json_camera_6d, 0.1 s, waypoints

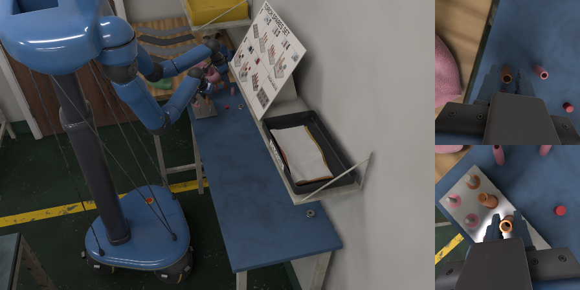R -50 -245 1953, 21 31 93, 94 20 -27, 22. L 43 -342 2059, 29 63 72, 39 61 -69, 32. Base. Camera 1196, -4 -74 -68
{"right": {"position": [-0.050, -0.245, 1.953], "rotation": [0.265, -0.932, 0.248, 0.942, 0.195, -0.273], "gripper": 0.022}, "left": {"position": [0.043, -0.342, 2.059], "rotation": [0.872, -0.485, 0.068, 0.393, 0.610, -0.688], "gripper": 0.032}, "base": [0.000, 0.000, 0.000]}

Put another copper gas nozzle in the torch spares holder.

{"right": {"position": [-0.050, -0.241, 1.957], "rotation": [0.276, -0.928, 0.250, 0.937, 0.202, -0.284], "gripper": 0.000}, "left": {"position": [0.044, -0.336, 2.064], "rotation": [0.871, -0.487, 0.058, 0.388, 0.611, -0.690], "gripper": 0.032}, "base": [0.000, 0.000, 0.000]}
